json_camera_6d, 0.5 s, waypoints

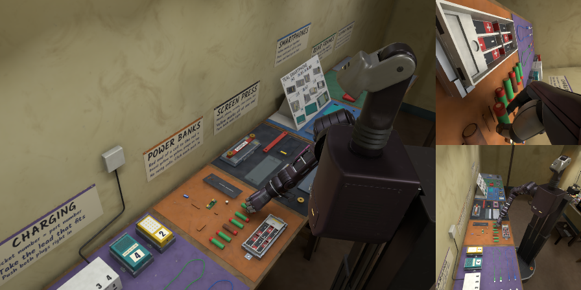R 127 254 1346, -48 39 78, -62 48 -62, 6, tips 12 25 105, 13 51 105, 5 37 56, -8 34 51, -18 33 46. Base. Camera 1885, 2 -79 -62
{"arm": {"position": [0.127, 0.254, 1.346], "rotation": [0.621, 0.784, -0.010, -0.617, 0.482, -0.622], "gripper": 0.006, "thumb": [0.012, 0.025, 0.105], "index": [0.013, 0.051, 0.105], "middle": [0.005, 0.037, 0.056], "ring": [-0.008, 0.034, 0.051], "little": [-0.018, 0.033, 0.046]}, "base": [0.000, 0.000, 0.000]}

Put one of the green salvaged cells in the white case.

{"arm": {"position": [0.140, 0.275, 1.281], "rotation": [0.777, 0.568, 0.272, -0.094, 0.531, -0.842], "gripper": 0.000, "thumb": [0.014, 0.040, 0.100], "index": [0.015, 0.037, 0.100], "middle": [0.005, 0.038, 0.053], "ring": [-0.008, 0.035, 0.048], "little": [-0.018, 0.034, 0.043]}, "base": [0.000, 0.000, 0.001]}
